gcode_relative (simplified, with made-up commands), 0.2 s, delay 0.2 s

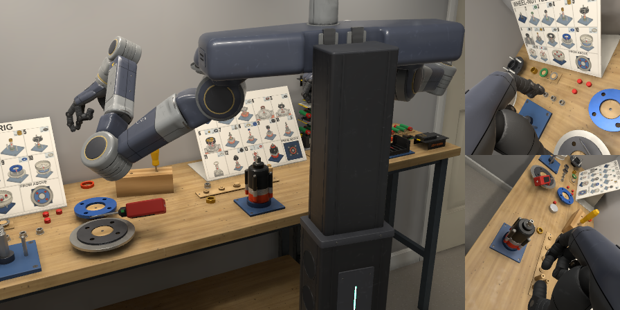R 477 -189 305, -1 -1 -100, -9 100 -1, 7, tips 18 31 106, 18 63 108, 6 44 74, -10 40 66, -21 39 59. L 432 491 315, 1 0 -100, -41 -91 0, 96, tips 15 12 123, 24 -101 126, 6 -106 125, -10 -40 67, -22 -39 60. Base. Camera -989 464 743, 91 -23 -36, -26 -97 -2

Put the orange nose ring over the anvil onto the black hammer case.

T1 G91 G1 X0.2 Y-0.8 Z-0.2 A0.0 B0.0 C0.0 S7.0
T2 G91 G1 X0.2 Y-0.8 Z0.3
M100 (base) -7.1 13.0 -2.4
